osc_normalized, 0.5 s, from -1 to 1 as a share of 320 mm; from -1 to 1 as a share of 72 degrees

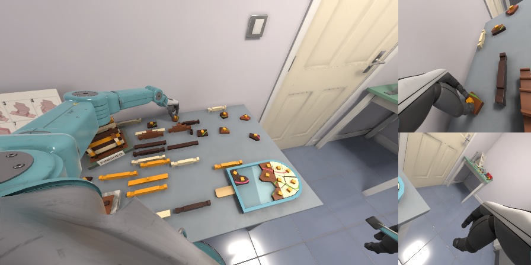R 420 -340 94, 0 0 -100, 84 -55 0, 18, tips 16 24 125, 15 70 125, 7 44 74. L 606 511 33, 0 0 -100, -100 -6 0, 8, tips 15 -31 125, 15 -64 126, 7 -44 74. Base. Head 32 46. Camera 141 43 552, 59 37 -72, 53 -85 0

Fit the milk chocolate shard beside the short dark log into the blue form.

[0.000, 0.000, 0.000, 0.000, 0.000, 0.000, 0.63, 0.000, 0.000, 0.000, 0.000, 0.000, 0.000, 0.000, 0.000, 0.000, 0.001, 0.000, -0.009, 0.000, 0.000, 0.000, 1.00, 0.000, -0.016, -0.005, 0.002, 0.016, -0.004, 0.000, 0.000, -0.007, 0.000, 0.000, 0.000, 0.000, 0.000]
